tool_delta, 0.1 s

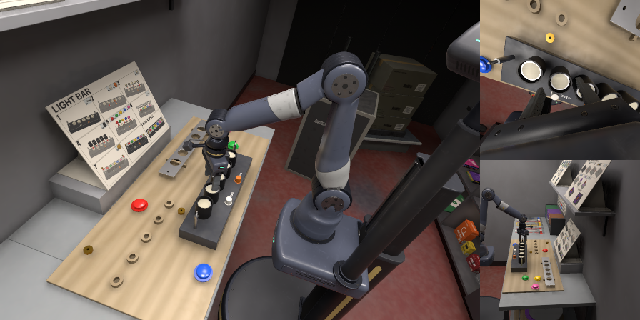R 13 639 652, 0 100 1, -39 0 92, 64. Base. Camera 795, 11 63 77, 99 -17 0

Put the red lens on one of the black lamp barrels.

R530508500500500509490 B500500500
